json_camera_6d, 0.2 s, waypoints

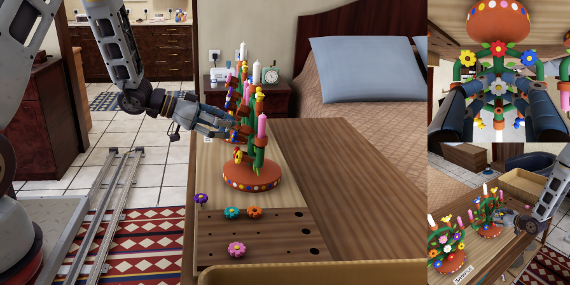R 37 -42 897, 93 31 18, -5 -41 91, 9, tips 19 -13 145, 18 12 145, -18 12 145, -18 -13 145. Base. Camera 512, -1 -91 -42
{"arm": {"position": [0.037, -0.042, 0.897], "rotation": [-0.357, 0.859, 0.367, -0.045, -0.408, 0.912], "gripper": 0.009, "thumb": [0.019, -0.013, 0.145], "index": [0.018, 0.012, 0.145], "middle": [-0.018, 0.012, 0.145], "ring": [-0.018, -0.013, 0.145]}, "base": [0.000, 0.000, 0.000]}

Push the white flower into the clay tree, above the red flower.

{"arm": {"position": [0.042, -0.040, 0.898], "rotation": [-0.360, 0.858, 0.367, -0.046, -0.409, 0.911], "gripper": 0.000, "thumb": [0.018, -0.003, 0.141], "index": [0.019, -0.002, 0.140], "middle": [-0.017, -0.003, 0.139], "ring": [-0.017, 0.004, 0.138]}, "base": [0.000, 0.000, 0.000]}
